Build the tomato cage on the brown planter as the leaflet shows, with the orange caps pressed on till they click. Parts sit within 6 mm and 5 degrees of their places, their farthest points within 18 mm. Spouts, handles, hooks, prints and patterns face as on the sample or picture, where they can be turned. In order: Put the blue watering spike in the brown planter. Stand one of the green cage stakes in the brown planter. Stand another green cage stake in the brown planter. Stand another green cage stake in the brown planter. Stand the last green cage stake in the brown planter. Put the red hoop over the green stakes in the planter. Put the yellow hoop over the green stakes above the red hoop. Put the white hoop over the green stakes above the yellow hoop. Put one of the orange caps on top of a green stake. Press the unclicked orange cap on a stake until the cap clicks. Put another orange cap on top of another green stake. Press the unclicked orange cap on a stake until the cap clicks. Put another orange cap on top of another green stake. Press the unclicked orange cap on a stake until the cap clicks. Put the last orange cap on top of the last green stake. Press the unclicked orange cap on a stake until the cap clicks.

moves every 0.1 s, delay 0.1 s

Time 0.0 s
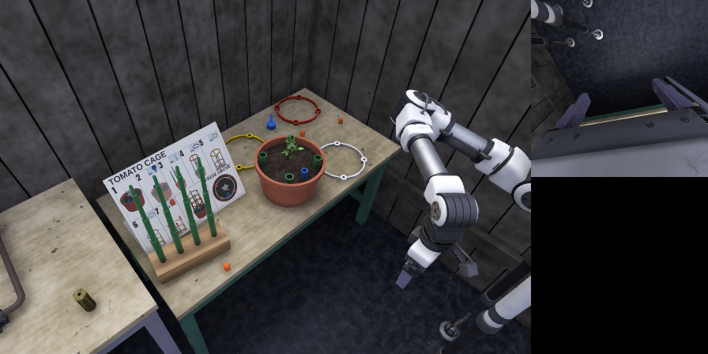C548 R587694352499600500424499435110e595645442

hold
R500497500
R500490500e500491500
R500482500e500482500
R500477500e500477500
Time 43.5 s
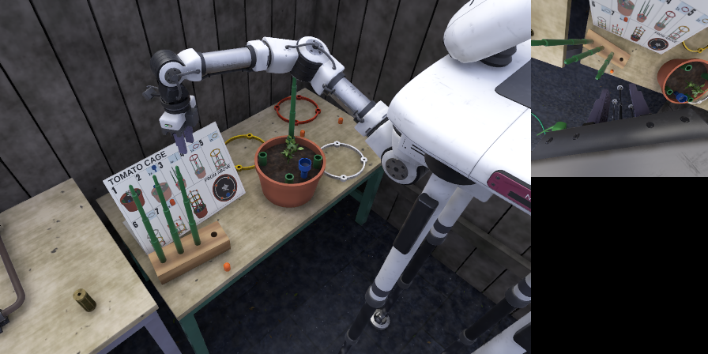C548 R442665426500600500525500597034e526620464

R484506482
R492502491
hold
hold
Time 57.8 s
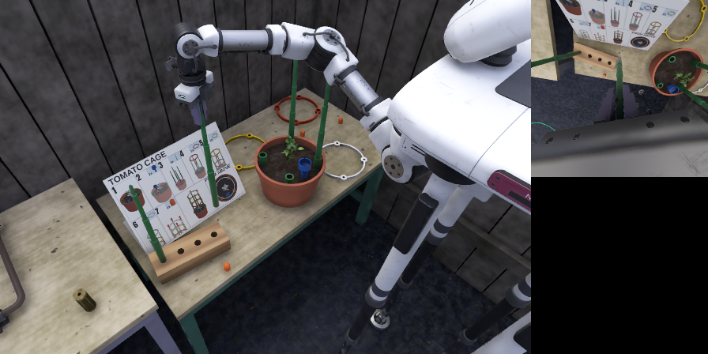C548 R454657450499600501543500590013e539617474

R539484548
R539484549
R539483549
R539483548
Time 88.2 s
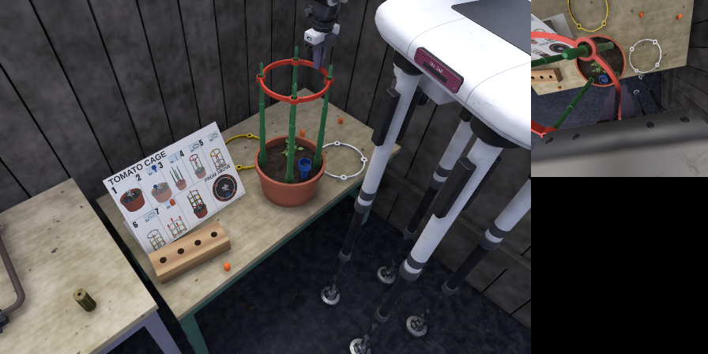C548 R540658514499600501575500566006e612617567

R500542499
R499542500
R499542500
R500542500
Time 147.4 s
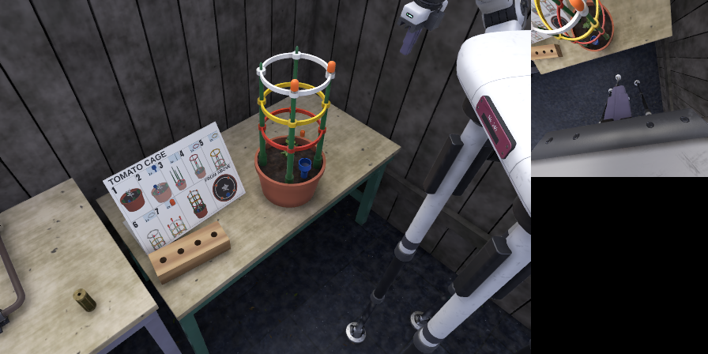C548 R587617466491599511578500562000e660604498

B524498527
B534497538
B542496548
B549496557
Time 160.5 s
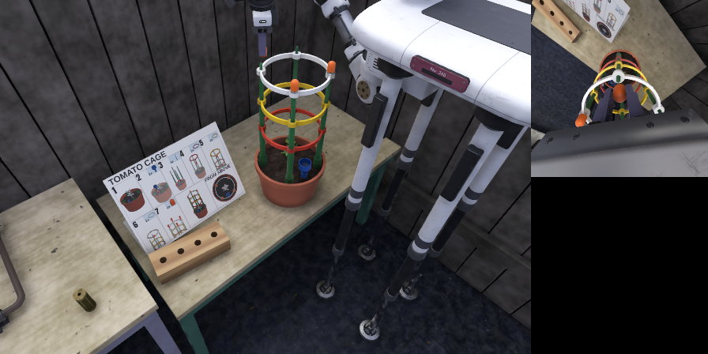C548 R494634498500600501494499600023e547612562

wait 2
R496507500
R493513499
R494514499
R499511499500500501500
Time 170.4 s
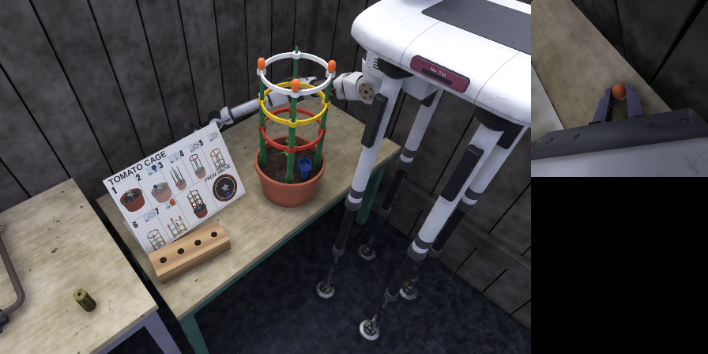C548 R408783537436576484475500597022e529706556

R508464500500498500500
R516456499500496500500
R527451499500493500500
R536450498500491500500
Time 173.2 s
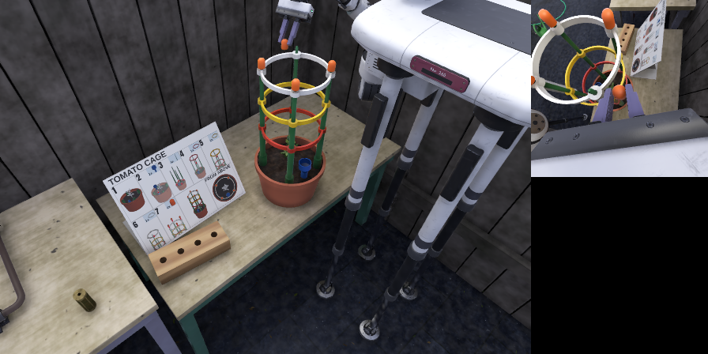C548 R514643531469576443412500547022e600653591

R528473491499493501500
R518483493499496501500
R509492496
R503497499500499500500
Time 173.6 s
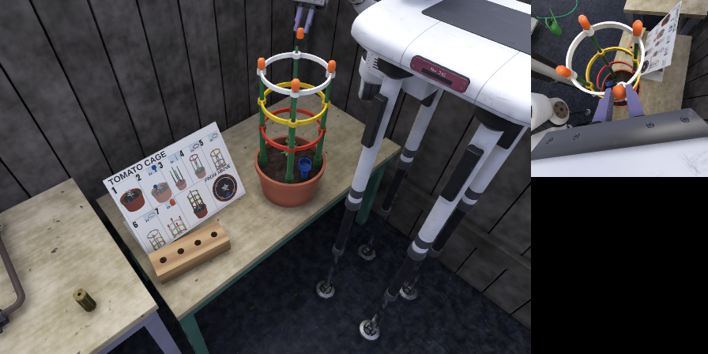C548 R525633527473575440408499540022e602649590

hold
R500499500
hold
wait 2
R496504495
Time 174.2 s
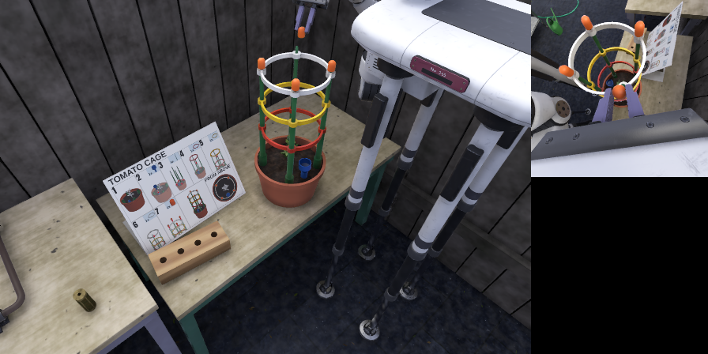C548 R525633527473576440408499540022e602649589

R492507490
R492509488
R493509491
R496510494
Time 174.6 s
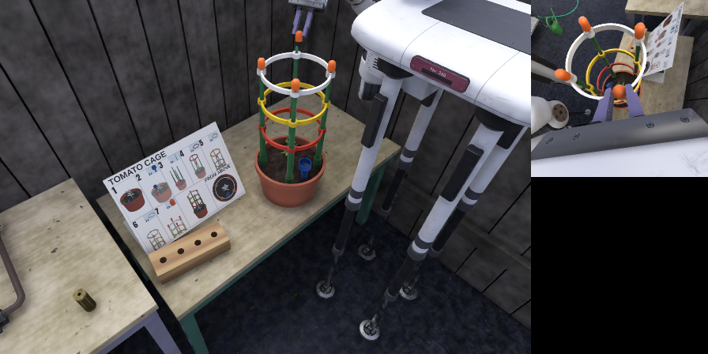C548 R523635524474576440408499539022e600649590

R498510497
R500510500
R501511501
R501512502
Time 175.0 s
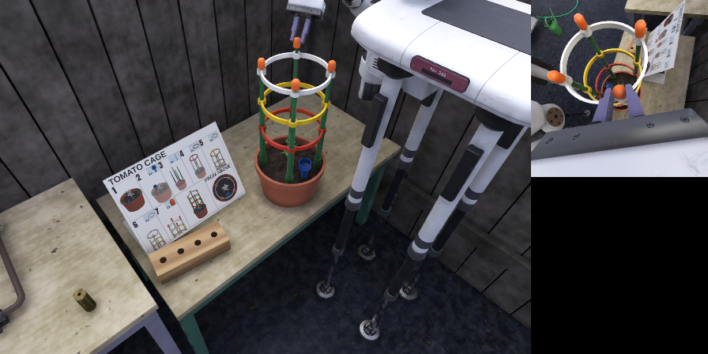C548 R521639522473575440408499539022e600651590

R501511502
R501507501
hold
hold
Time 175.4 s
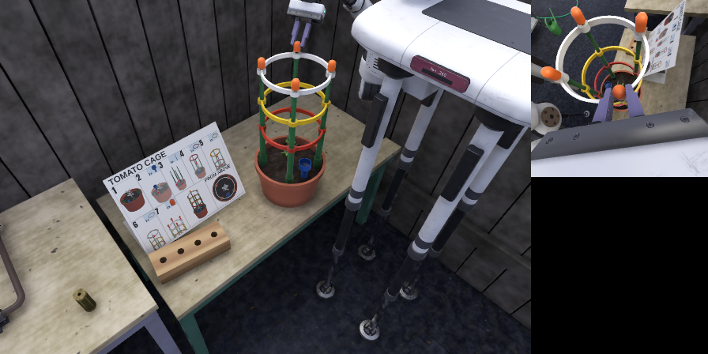C548 R522642523473575439408499540022e602655590

R499502500501500499513
R499501500e501494499
hold
R500500499
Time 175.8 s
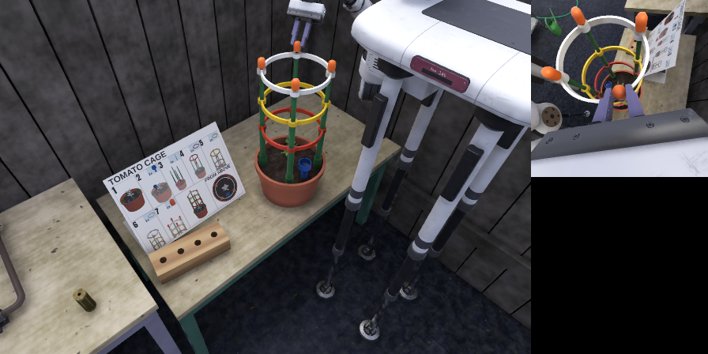C548 R522642523473575440408499540026e602654590

R500498500504500498500
R500497500508500496500
R500495499513500494500
R501493499518500493500
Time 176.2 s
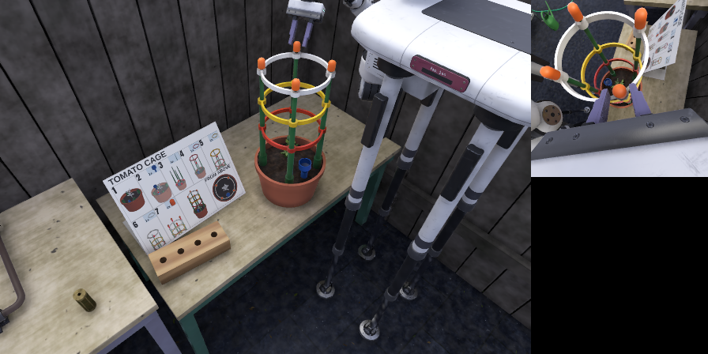C548 R522642523476579444408500540035e601649590

R501491499522500491500
R501490499523500489500
R500491500522500490500
R500492500519500492500
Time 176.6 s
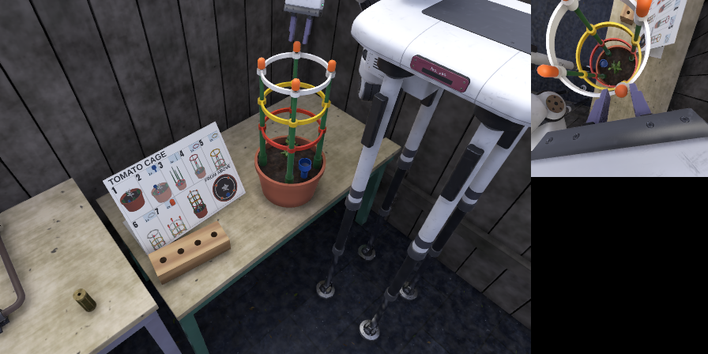C548 R522639523487594470408500539035e595628584

R501494500513500494500
R501495500508500496465
R500498501504500498500
hold
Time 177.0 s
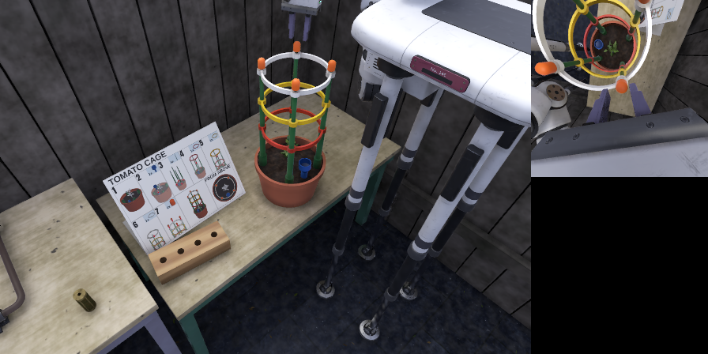C548 R522636523496599490408500539035e590616578

hold
hold
hold
R500501500
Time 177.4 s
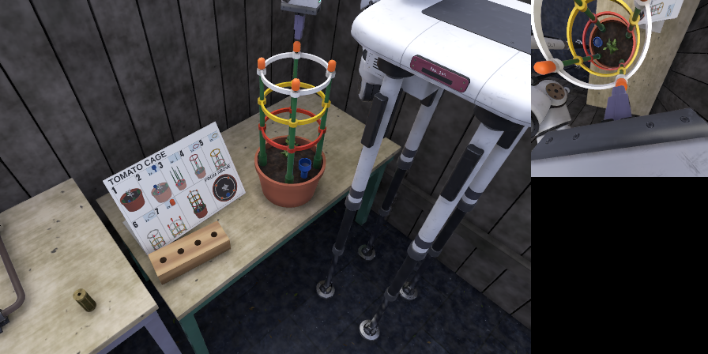C548 R522636523497600492408500540000e590615577

R500504500
R500509500
R500512500
R499512500500500499500
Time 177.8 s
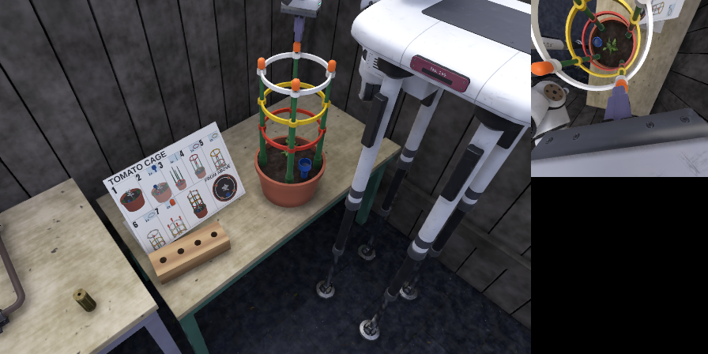C548 R522638523497600491408500539000e590616578

R499511500
R499515500500500498500
R499515501
hold
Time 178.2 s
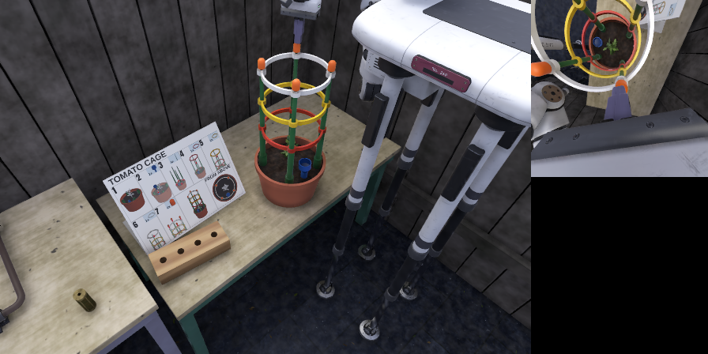C548 R522639522497600491408501539000e590617578

hold
R499516501
R499518501
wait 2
R500508501
R501496501e502496497
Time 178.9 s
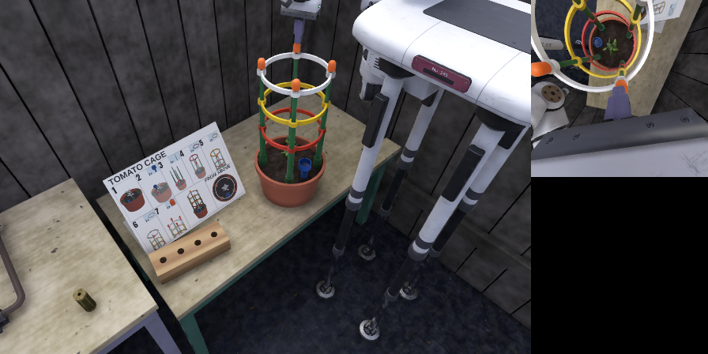C548 R522639522497600491408501539000e590617578

R500481503e501491494
R500467506500500500540e498488492
R498469519500500500540e499494497
R496478535500500500540e502503503
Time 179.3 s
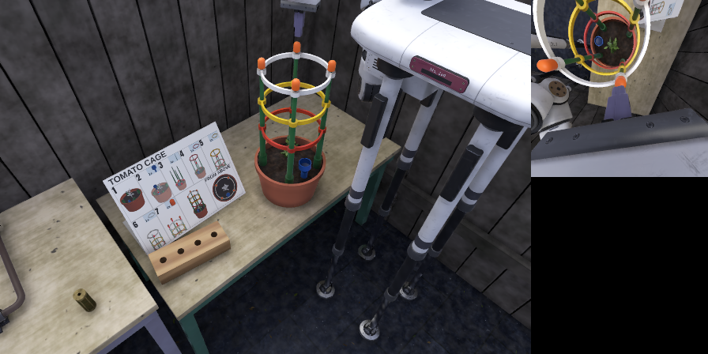C548 R522632524498600491408502540000e590614576

R495485546499500500540e506505504
R496487546500500500540e513497497
R497490536500500500540e514490493
R497493524500500500540e511490492
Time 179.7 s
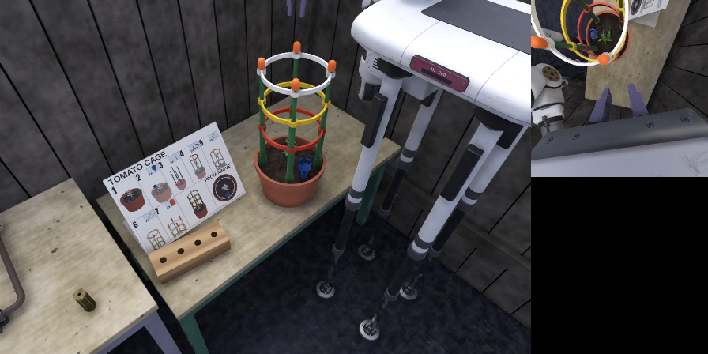C548 R521624541498600491408502540037e592614576

R498497512501500500528e505494495
R499499504e502498498
hold
hold
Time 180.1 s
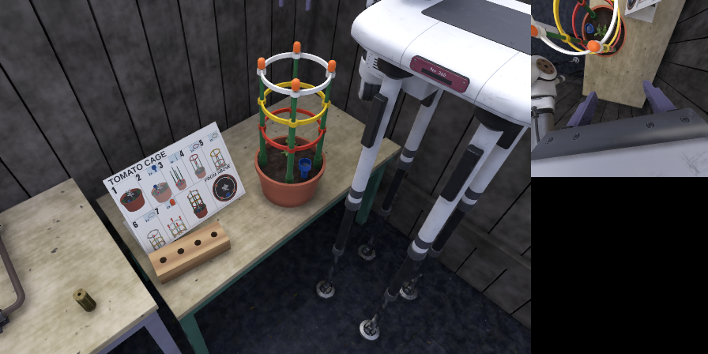C548 R520622548498600491408502540080e595611574

R500501500
hold
hold
hold
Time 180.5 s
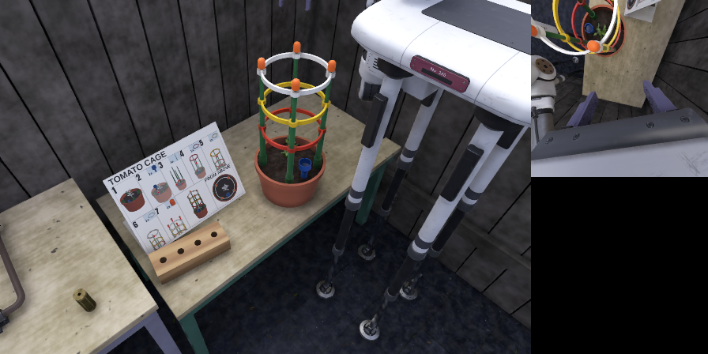C548 R520622548498600491408502540080e595611574

hold
R500500500
hold
hold
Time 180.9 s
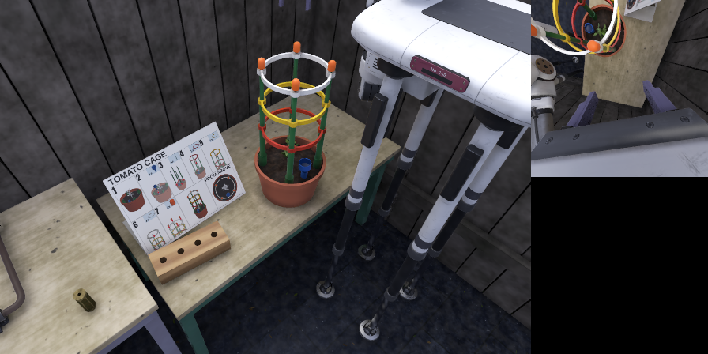C548 R520622548498600491408502540080e595611574

done
